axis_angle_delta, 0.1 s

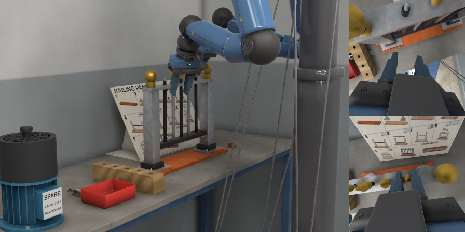R 388 -99 326, 52 0 -85, 0 -100 0, 19. L 304 118 280, 34 -18 -92, -48 -88 0, 38. Base. Camera -681 1491 483, 58 -79 -17, -81 -59 -1

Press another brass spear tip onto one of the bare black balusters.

right position: 0.1 0.0 -1.3; rotation: -0.18 0.98 0.04 1.3; gripper: 0.0
left position: 0.2 0.0 -0.1; rotation: 0.13 0.99 0.01 0.1
base: 0.0 0.0 0.0
